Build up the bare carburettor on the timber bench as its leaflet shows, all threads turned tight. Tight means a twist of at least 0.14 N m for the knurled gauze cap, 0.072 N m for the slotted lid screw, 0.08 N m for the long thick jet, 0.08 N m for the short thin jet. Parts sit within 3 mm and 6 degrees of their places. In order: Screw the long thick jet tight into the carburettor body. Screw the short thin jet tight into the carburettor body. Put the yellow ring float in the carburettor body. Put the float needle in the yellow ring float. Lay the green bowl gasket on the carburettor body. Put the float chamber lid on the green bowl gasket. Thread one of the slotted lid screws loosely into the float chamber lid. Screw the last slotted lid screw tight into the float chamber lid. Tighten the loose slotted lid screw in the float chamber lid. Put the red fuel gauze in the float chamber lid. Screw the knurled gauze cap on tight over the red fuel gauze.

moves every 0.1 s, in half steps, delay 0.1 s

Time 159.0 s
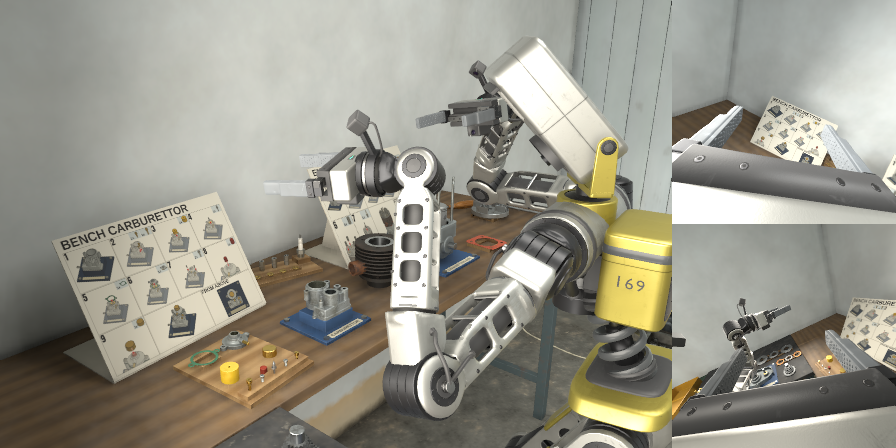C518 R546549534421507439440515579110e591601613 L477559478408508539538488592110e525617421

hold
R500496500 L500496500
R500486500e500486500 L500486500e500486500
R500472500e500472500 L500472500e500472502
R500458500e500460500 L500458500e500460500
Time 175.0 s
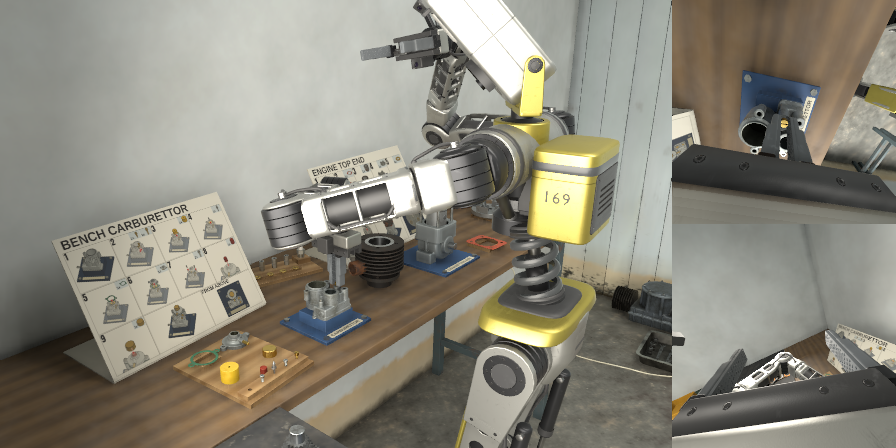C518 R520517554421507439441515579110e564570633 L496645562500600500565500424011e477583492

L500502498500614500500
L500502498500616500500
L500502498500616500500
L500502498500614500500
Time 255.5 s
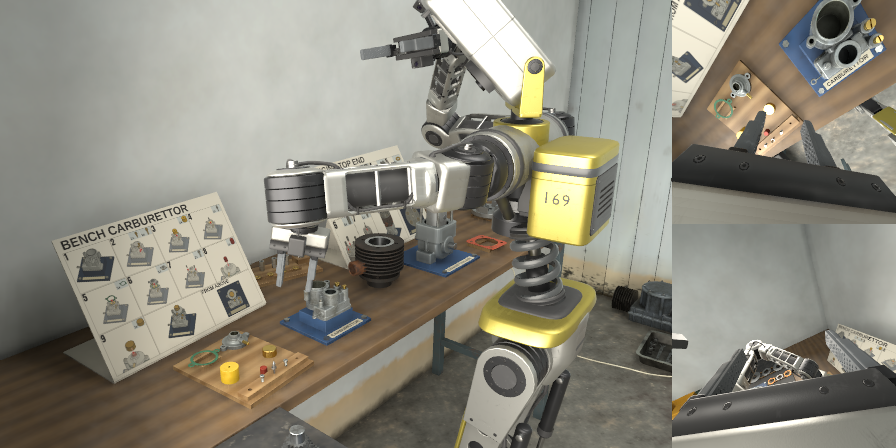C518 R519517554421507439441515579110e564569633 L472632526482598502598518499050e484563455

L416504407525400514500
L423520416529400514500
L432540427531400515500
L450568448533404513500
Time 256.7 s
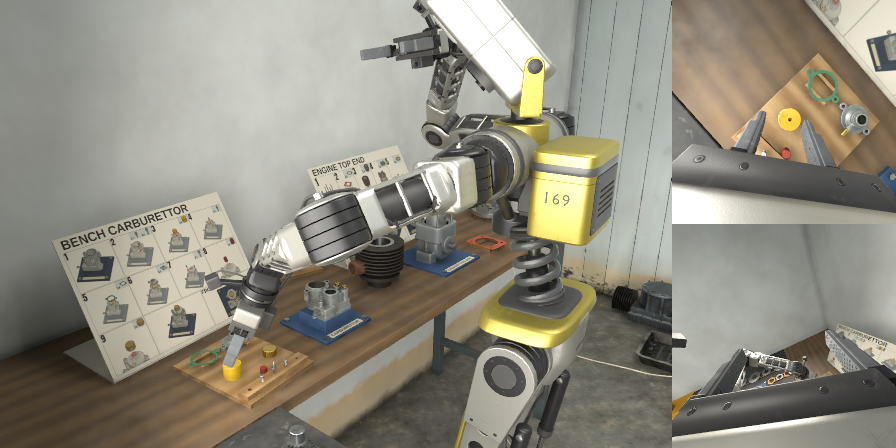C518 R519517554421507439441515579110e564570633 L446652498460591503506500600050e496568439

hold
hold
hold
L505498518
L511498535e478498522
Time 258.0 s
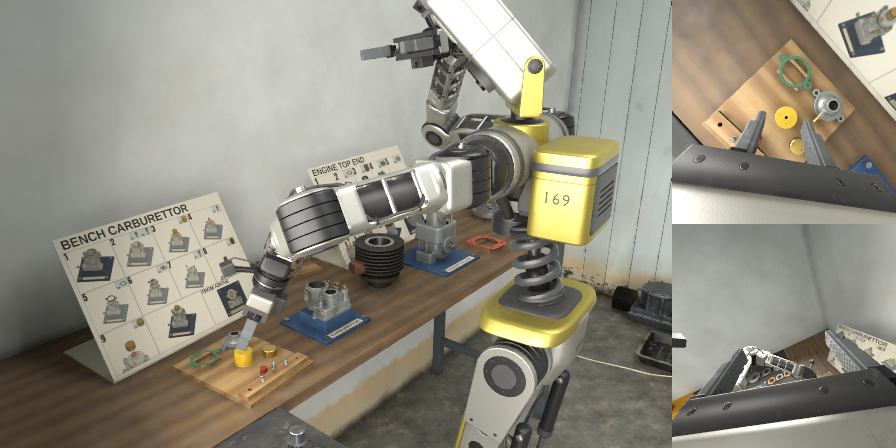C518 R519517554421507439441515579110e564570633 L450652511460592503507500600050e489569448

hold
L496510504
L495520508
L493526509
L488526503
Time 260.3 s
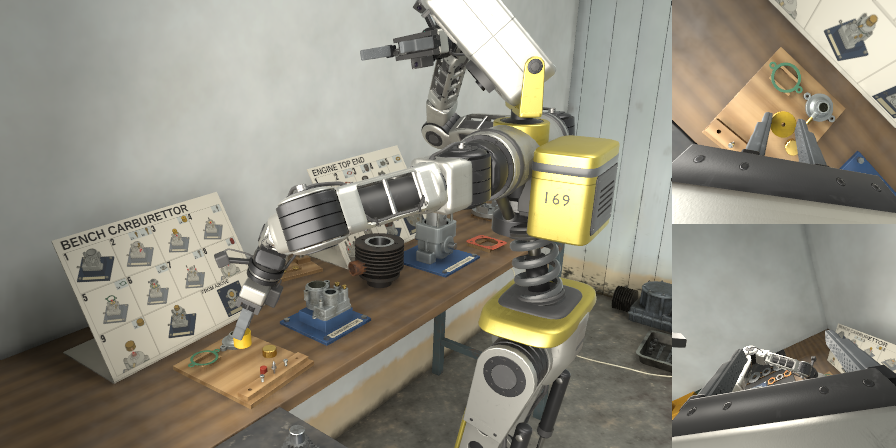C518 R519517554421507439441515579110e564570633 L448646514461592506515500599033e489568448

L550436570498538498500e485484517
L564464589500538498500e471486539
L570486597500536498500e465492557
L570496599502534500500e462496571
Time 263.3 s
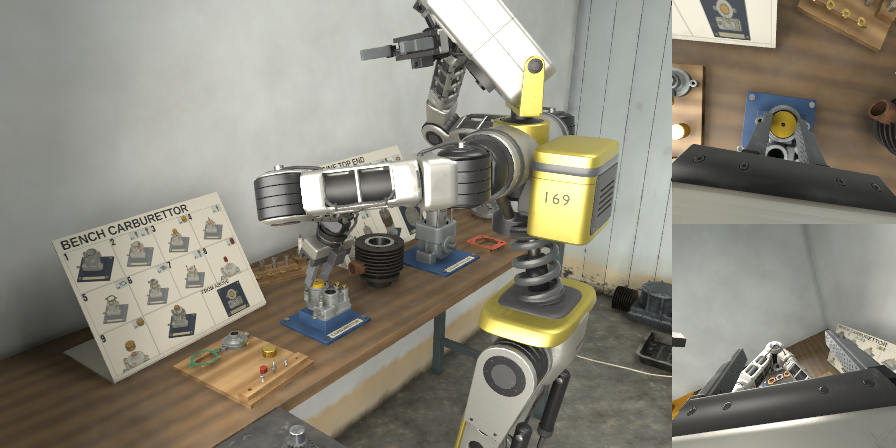C518 R519517554421507439441515579110e564570633 L483644562473591530573500568033e476570482

hold
hold
L500500500500500500513
hold
hold
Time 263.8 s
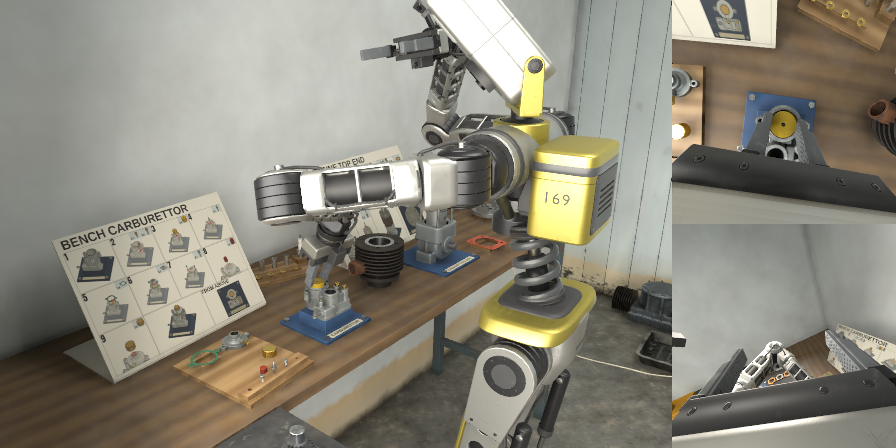C518 R519517554421507439441515579110e564570633 L483644562473591530573500568040e476570482

hold
hold
hold
hold
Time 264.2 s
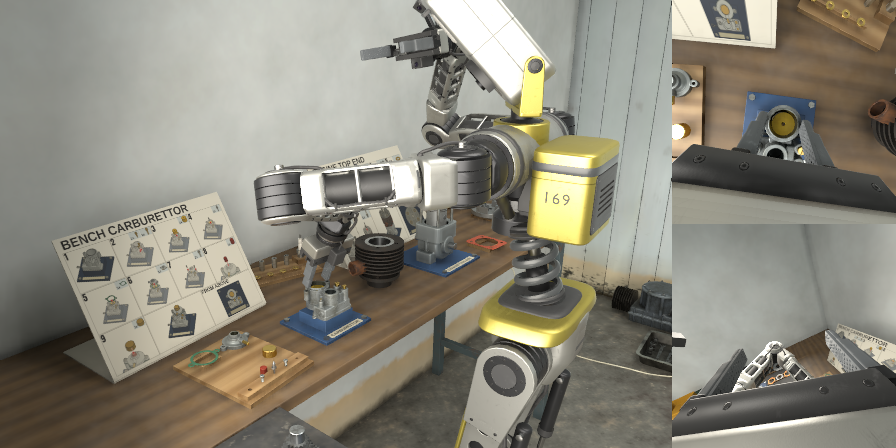C518 R519517554421507439441515579110e564570633 L483644562473591530573500568046e476570482

hold
L500488500500500500474
L498478494500498500500
L492480471498492498500
L487488443498484498500
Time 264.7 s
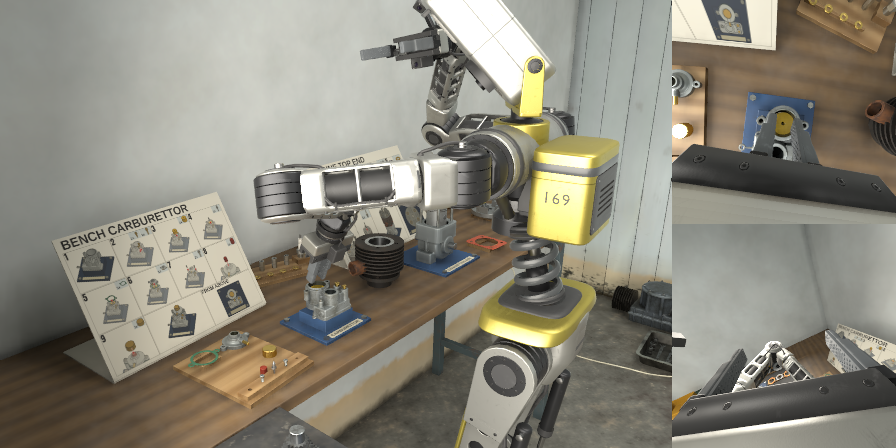C518 R519517554421507439441515579110e564570633 L483641562472591530573500568020e476569481

L479494417500476498500e518490424
L473500398498470496500
L473502390498468496500
L473502388498466496500
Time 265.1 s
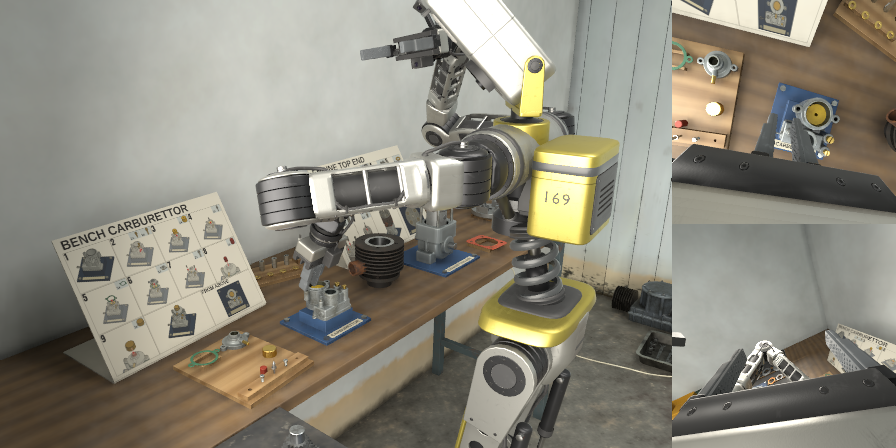C518 R519517554421507439441515579110e564570633 L479639545470592524560499580020e480567465

L473500388498466498500
L473500388498468498500
L473502388498468500500
L473506394498466500500
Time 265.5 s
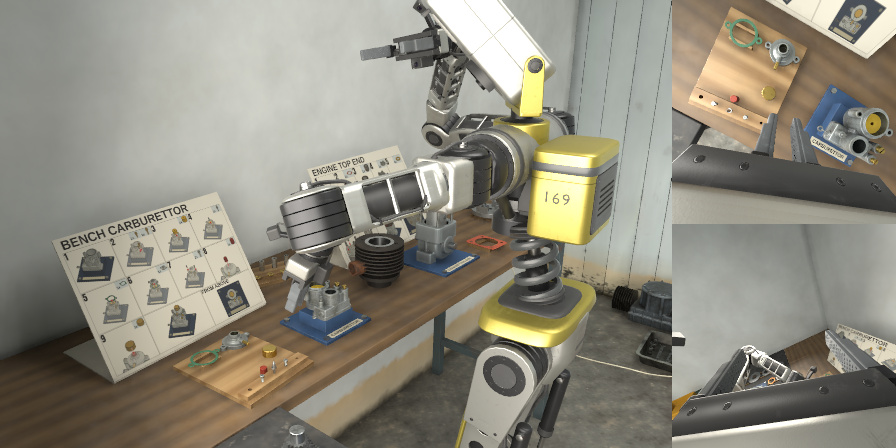C518 R519517554421507439441515579110e564570633 L473640520467593515538499592020e493567443

L477528412498466502500
L482550433498470502500
L491548463500478502500
L497534486500488502500
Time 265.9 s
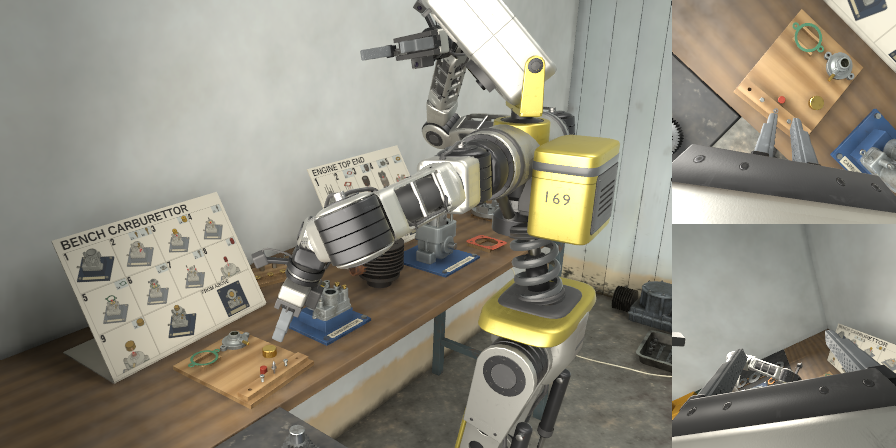C518 R519517554421507439441515579110e564570633 L468647499463593504512500599020e503567433

L500518498
L500506502
hold
hold
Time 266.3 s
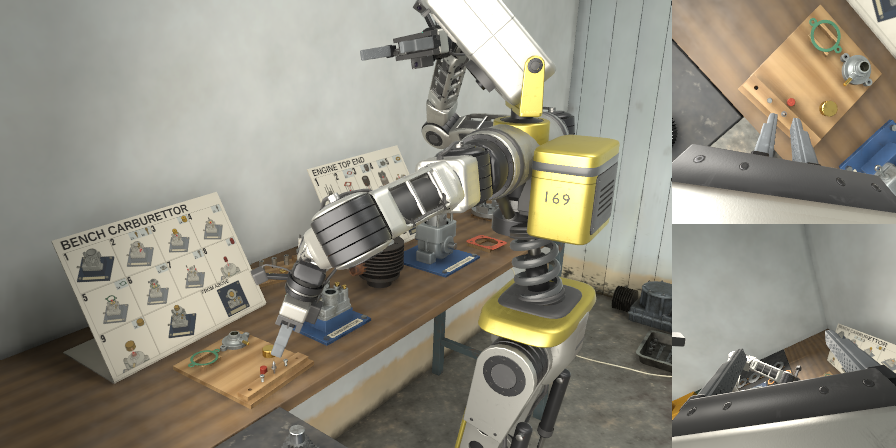C518 R519517554421507439441515579110e564570633 L468650499463593503509500600020e502567434

hold
L494512500
L490524503
L488530503
L488530501
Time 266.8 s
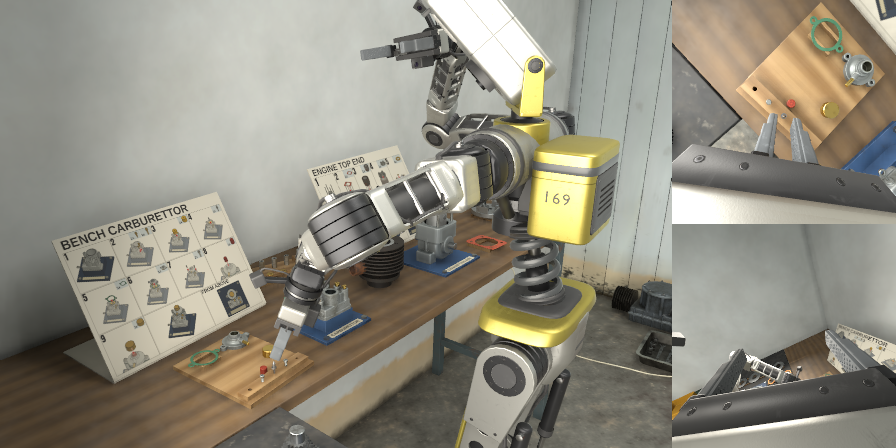C518 R520517554421507439441515579110e564570633 L467653499463593503509500600020e501568435

L490524501
L494514500
L498506500
hold
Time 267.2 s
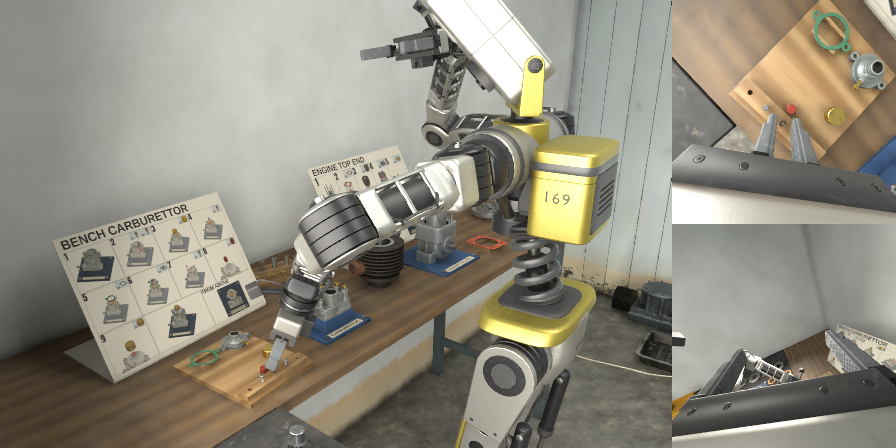C518 R519517554421507439441515579110e564570633 L465658499463593503509500600020e498569437

hold
L500500500500498500480
hold
hold
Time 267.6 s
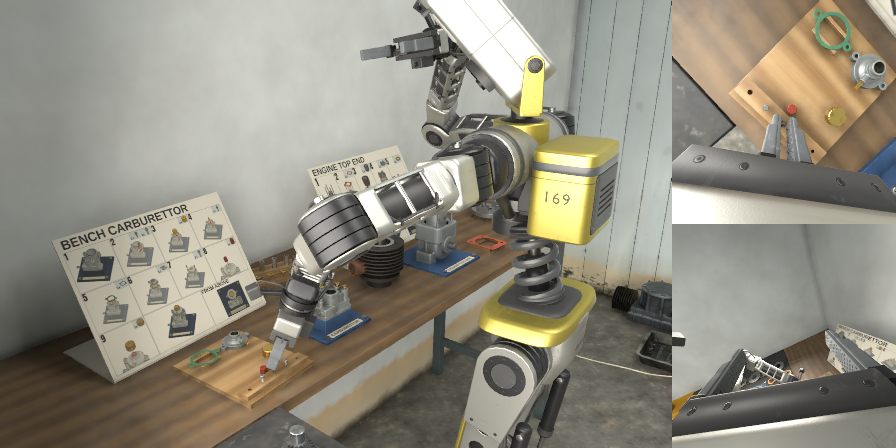C518 R519517554421507439441515579110e564570633 L465658499463593503509500600005e498569438

hold
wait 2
L500488500
L500472500500502500500
L502448504500510498500
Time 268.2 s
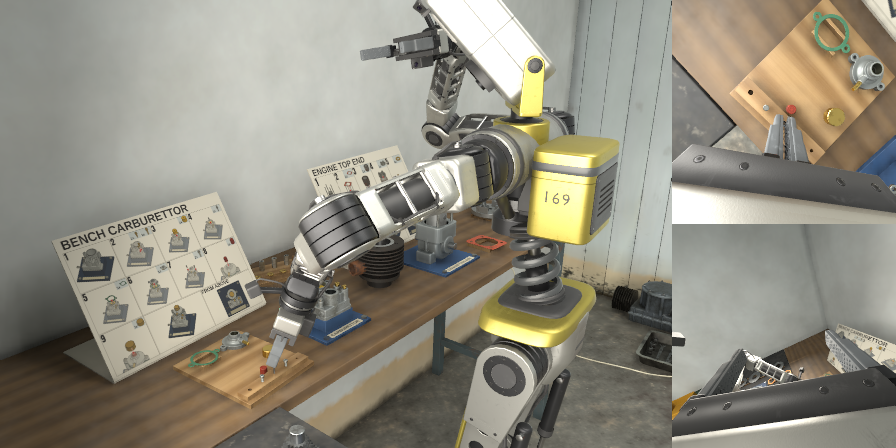C518 R519517554421507439441515579110e564570633 L465656499463593503509500600005e498569437

L503428512500518498500
L511414537500526498500
L520416567498534496500
L528442596498538496500
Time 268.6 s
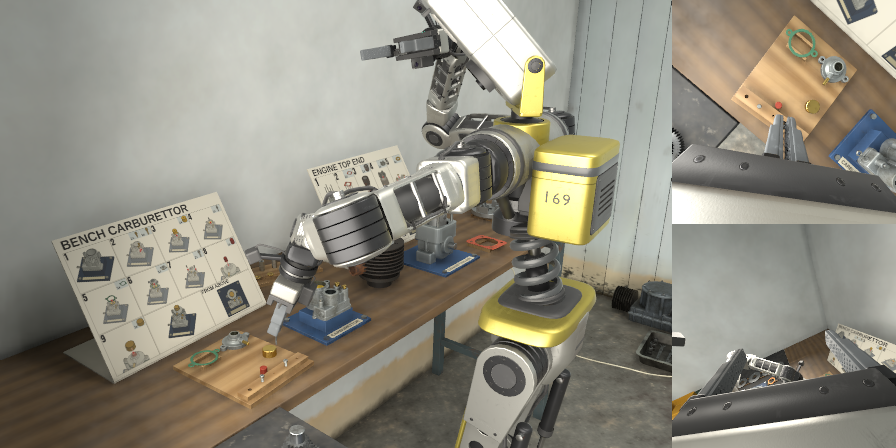C518 R520517554421507439441515579110e564570633 L466640505465593509524500597005e503567433

Re498500500 L533472614500536498500e430492572
L536492621502534500500e421488591
L536496621502532500500
L538500621502532500500
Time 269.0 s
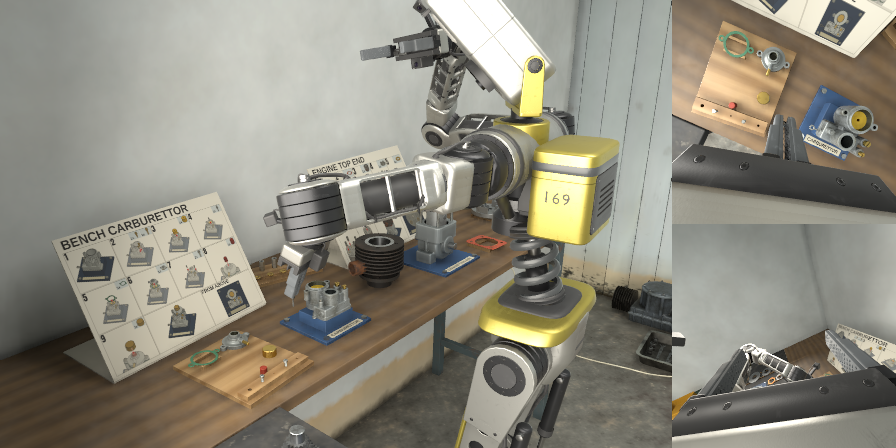C518 R519517554421507439441515579110e564570633 L474634530470594517550500587005e489565448

L538502621502532502500
L536504615502532502500e459500612
L533508604502528502500e472498601
L520518567502518502500
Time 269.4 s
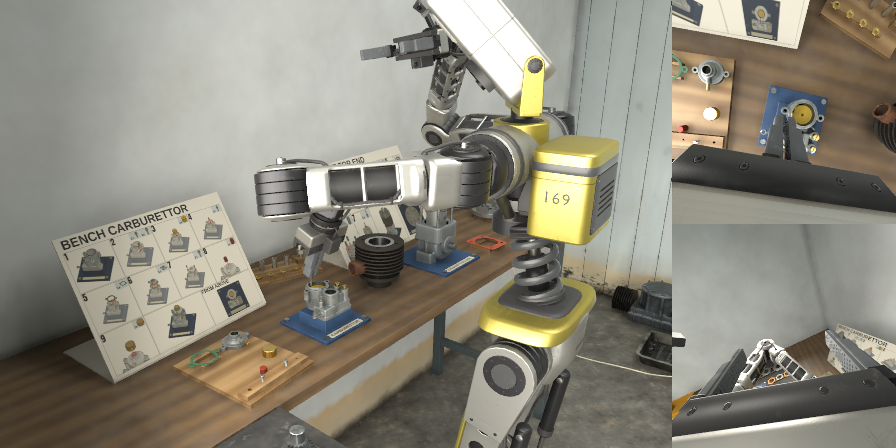C518 R519517554421507439441515579110e564570633 L482635556474593525569500572005e477565472

L508528527
L502520506502502500500
hold
hold
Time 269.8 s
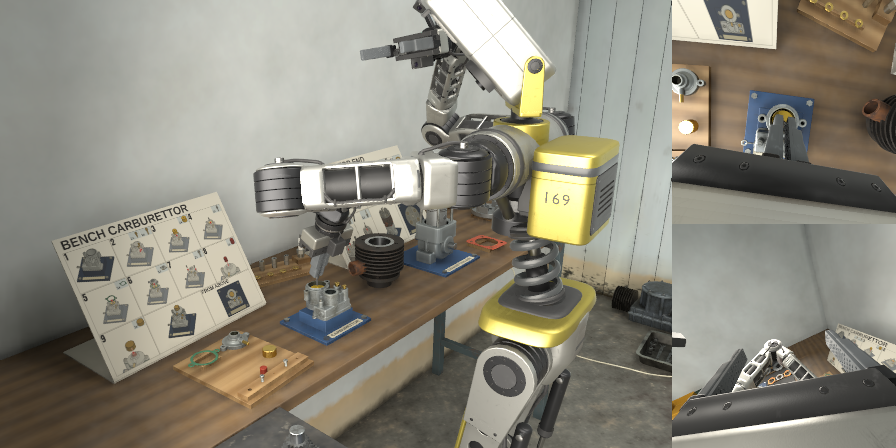C518 R519517554421507439441515579110e564570633 L484639562475593527573500568005e475567482

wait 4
L500502500
L498508500
L498510500
L500510500
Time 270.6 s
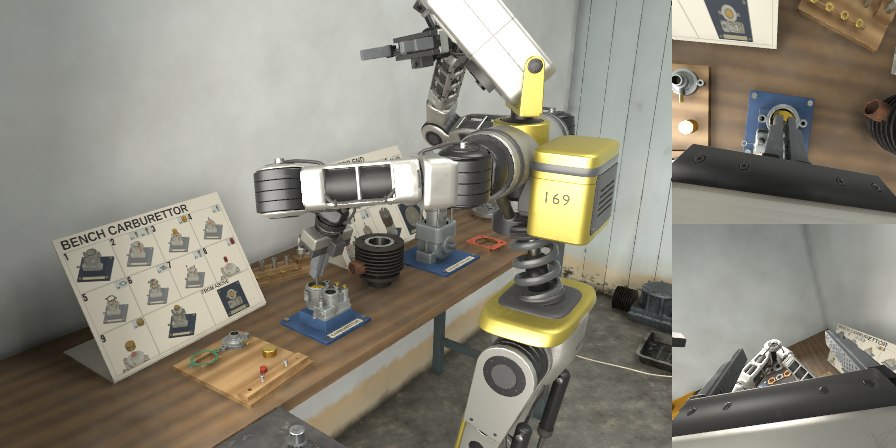C518 R519517554421507439441515579110e564570633 L483640562475593527573500568005e476567482

L502510500
L500510500
L500514500
L500500498
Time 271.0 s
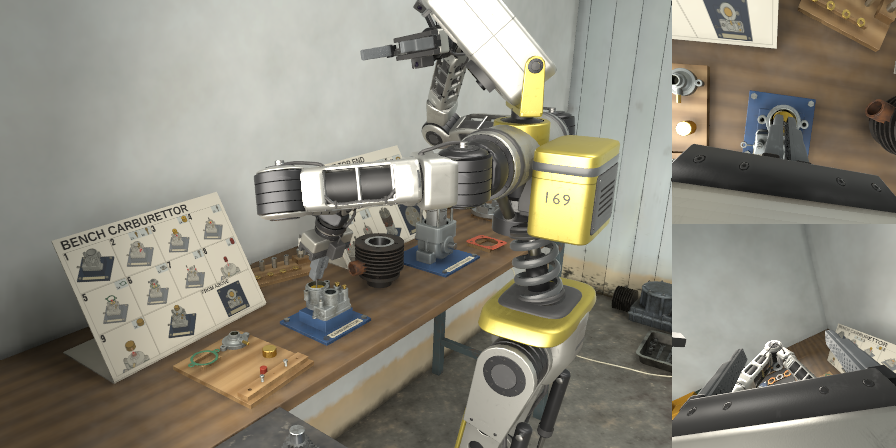C518 R520517554421507439441515579110e564570633 L483641562474593527573500568005e476568482

hold
L500500500
hold
hold
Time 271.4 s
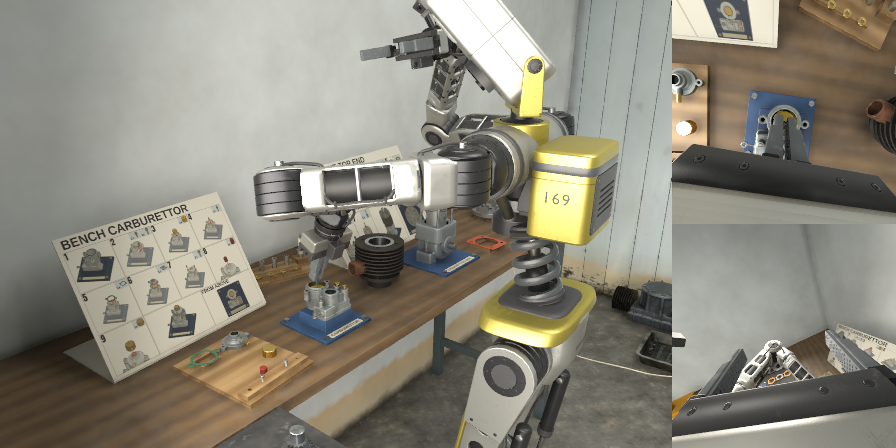C518 R519517554421507439441515579110e564570633 L483641562475593527573500568005e476568482

hold
L502498500
L502496500
hold
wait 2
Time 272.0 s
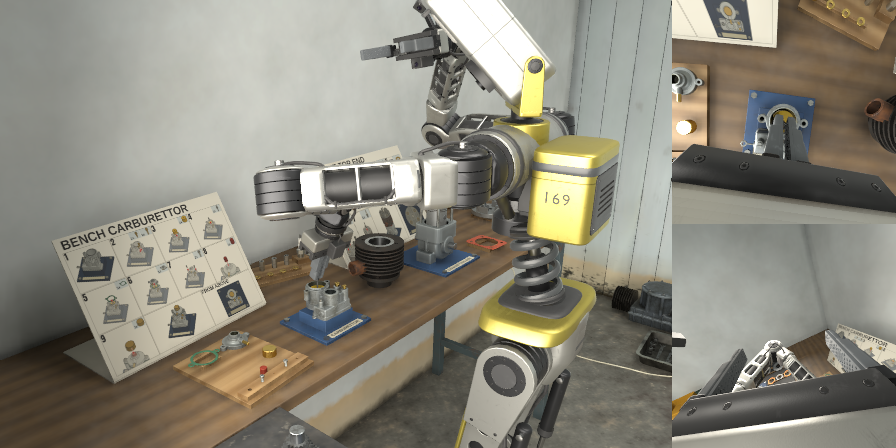C518 R519517554421507439441515579110e564570633 L484640562475593527573500568005e476568482

L500502500
L500504500
L500506500
L500506500
L500508500
L500510500
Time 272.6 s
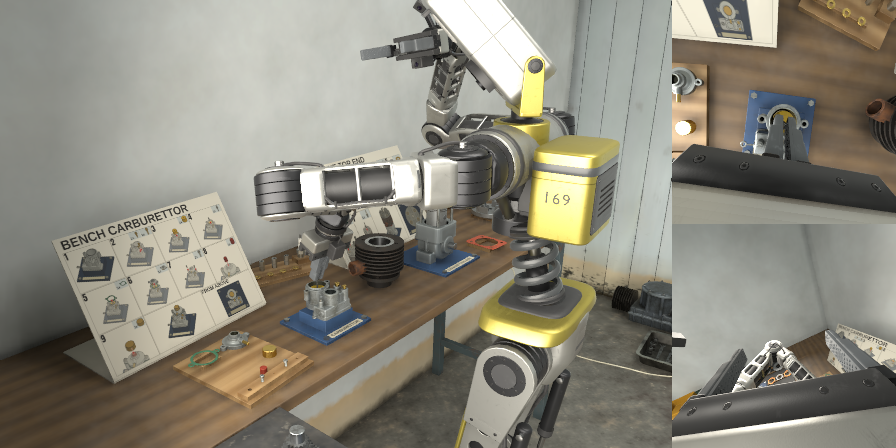C518 R520517554421507439441515579110e564570633 L484641562474593527573500568005e476568482

L500500500
hold
L500500500
hold
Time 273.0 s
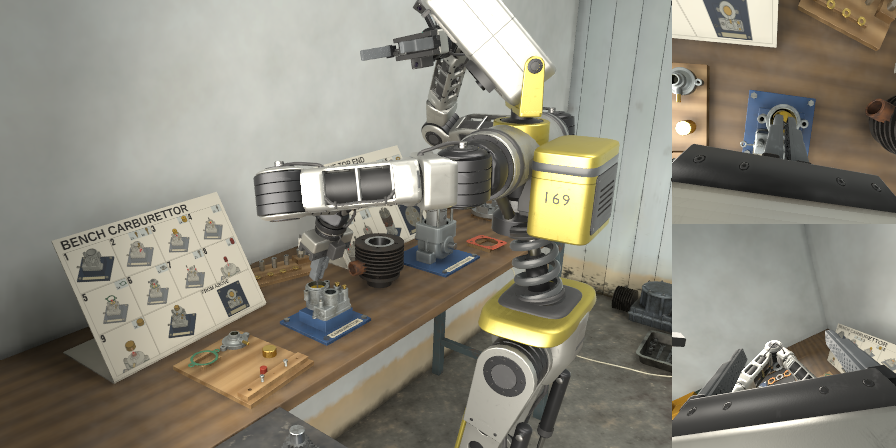C518 R519517554421507439441515579110e564570633 L483641562475593527573500568005e476568482

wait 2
L500500498
L500498498
hold
L500498502
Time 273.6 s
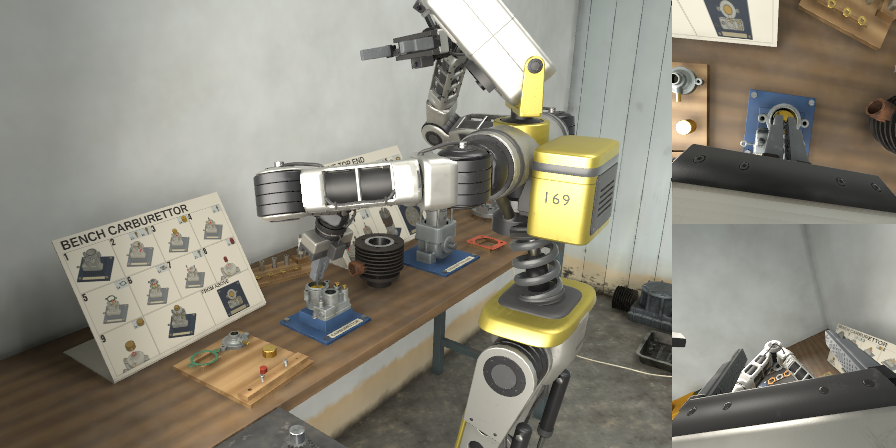C518 R519517554421507439441515579110e564570633 L484641562475593527573500568005e476568482

hold
hold
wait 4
L500500502
hold
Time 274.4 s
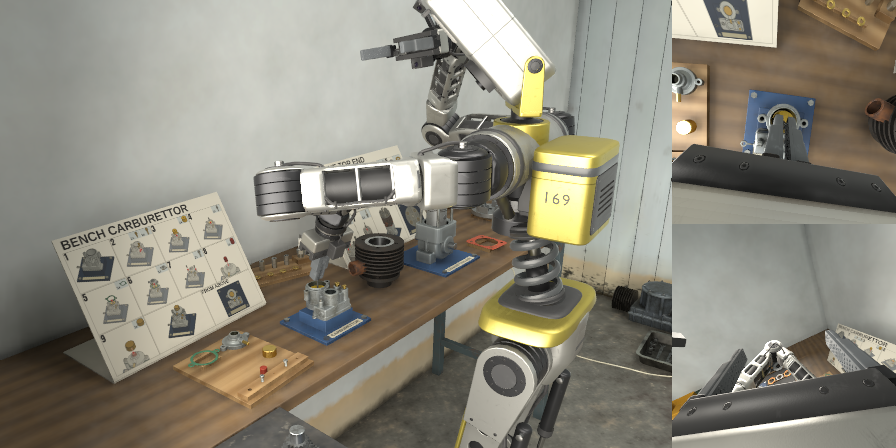C518 R519517554421507439441515579110e564570633 L484641562475593527573500568005e476568482

hold
hold
L500502500
L500504500
L500504500
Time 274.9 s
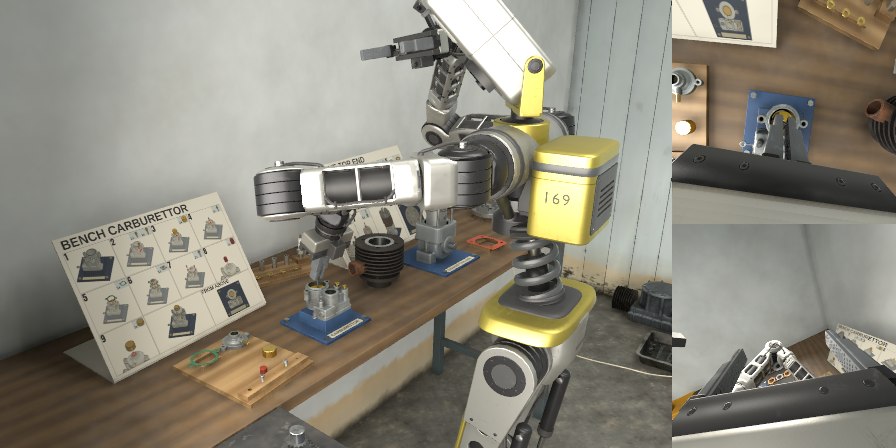C518 R519517554421507439441515579110e564570633 L484641562475593527573500568005e476568482

L500506500
L500506500
L500506500
L500506500
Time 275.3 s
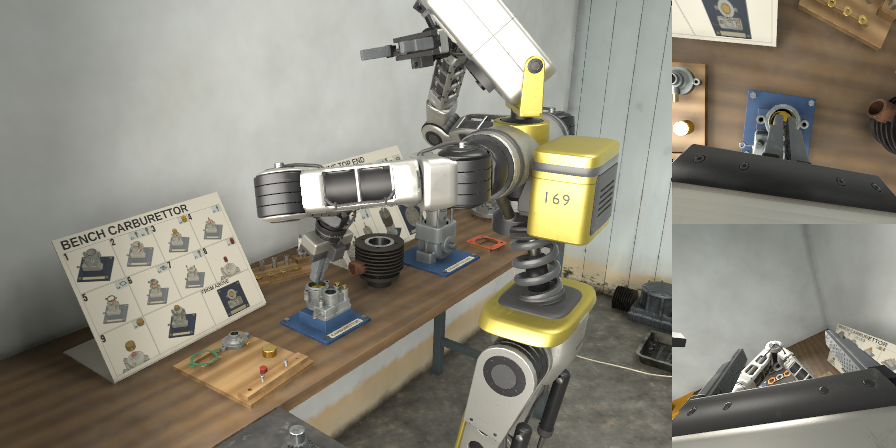C518 R519517554421507439441515579110e564570633 L484642562475593527573500568005e476569482

L500506500
L500506500
L500506500
L500506500
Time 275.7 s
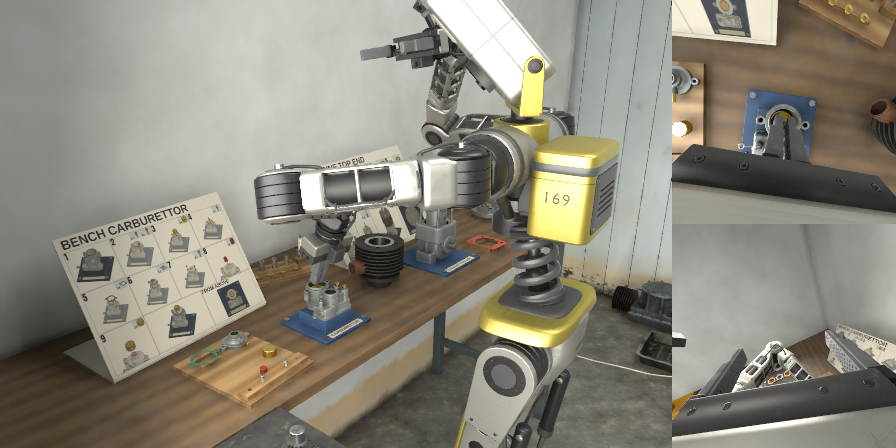C518 R519517554421507439441515579110e564570633 L484643562475593527573500568005e476570482

L498508500
L498512502
L500510502
hold
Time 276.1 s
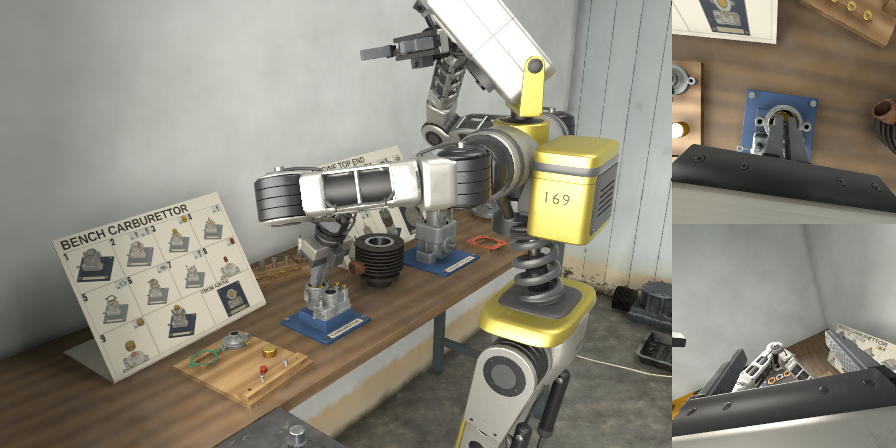C518 R519517554421507439441515579110e564570633 L483645563475593527573500568005e476571483

hold
L500500498500500500510
L500502500500500500507
hold
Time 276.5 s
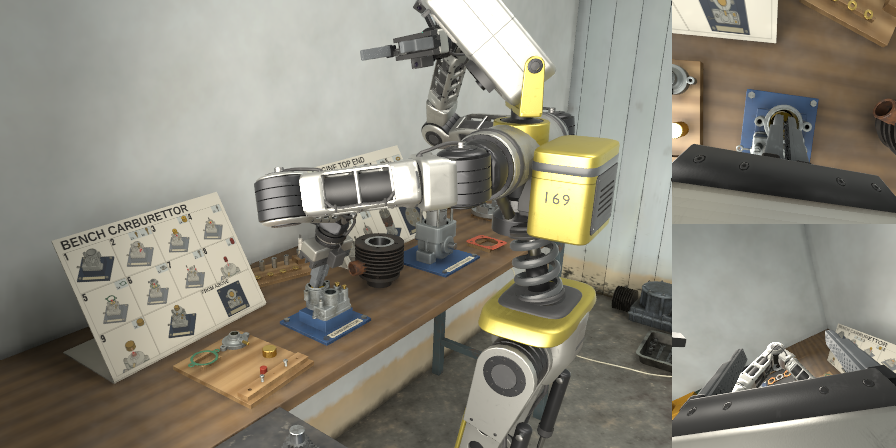C518 R519517554421507439441515579110e564570633 L483646562475593527573500568015e476571483

hold
L500500500
L500494500
L500490500
L500486500
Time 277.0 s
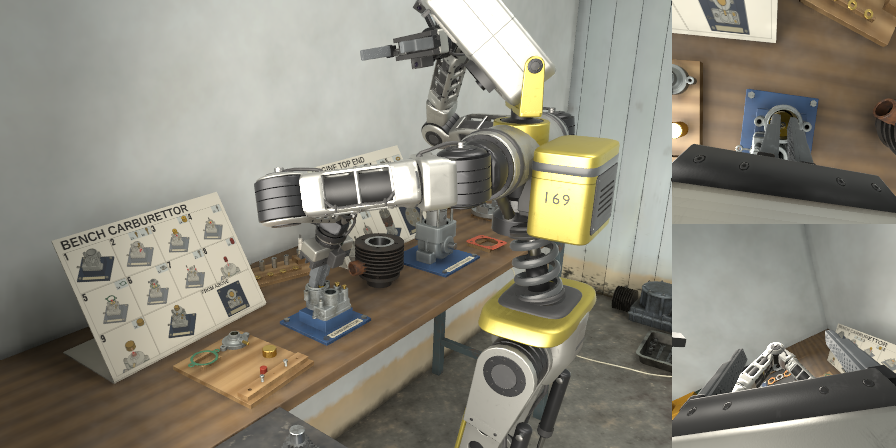C518 R519517554421507439441515579110e564570633 L483645563475593527573500568012e476571483

L500484500
L500488500
hold
hold
